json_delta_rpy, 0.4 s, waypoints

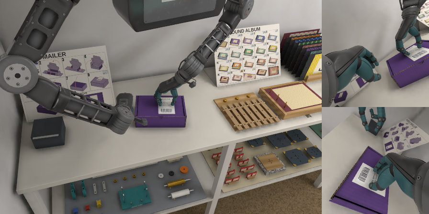R 76 -61 88, 0 0 -100, 47 88 0, 41, tips 15 19 125, 21 75 125, 4 75 125, -12 76 122. L 56 132 147, 47 -22 -85, -78 36 -52, 27, tips 15 -25 125, 24 -68 125, 6 -68 125, -10 -41 66. Base. Camera -752 426 908, 66 -36 -66, -46 -89 3

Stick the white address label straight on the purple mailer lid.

{"right": {"position": {"x": -23.4, "y": 11.1, "z": 8.7}, "rotation": {"roll": 0.0, "pitch": 0.0, "yaw": 0.1}, "grip": 0.43, "thumb": {"thumb_x": 0.1, "thumb_y": 0.3, "thumb_z": 0.1}, "index": {"index_x": 0.0, "index_y": -0.1, "index_z": 0.0}, "middle": {"middle_x": 0.0, "middle_y": 0.1, "middle_z": -0.1}}, "left": {"position": {"x": 0.2, "y": -0.1, "z": 0.0}, "thumb": {"thumb_x": -0.1, "thumb_y": 0.3, "thumb_z": -0.2}, "index": {"index_x": 0.0, "index_y": -0.1, "index_z": 0.0}, "middle": {"middle_x": 0.0, "middle_y": -0.1, "middle_z": 0.0}, "ring": {"ring_x": 0.0, "ring_y": 0.0, "ring_z": 0.1}}}
